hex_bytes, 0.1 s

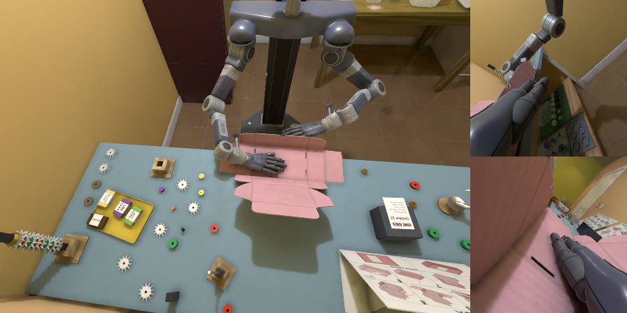R 88 925 456, 36 93 -4, 92 -37 -13, 30, tips 53 106 71, 24 147 93, 2 156 99, -19 145 97, -40 124 84. L 268 888 578, -31 93 -21, 95 31 -4, 29, tips 55 -104 74, 27 -143 97, 4 -153 102, -18 -145 97, -33 -119 90. Base. Camera 1641, -5 87 49, 100 6 0

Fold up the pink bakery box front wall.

800800800800800800B508008008008057F881A8008008007FE7FB80F8008008007108108357BB7118EBB32800800800800800800800800800800800800800800800800800800
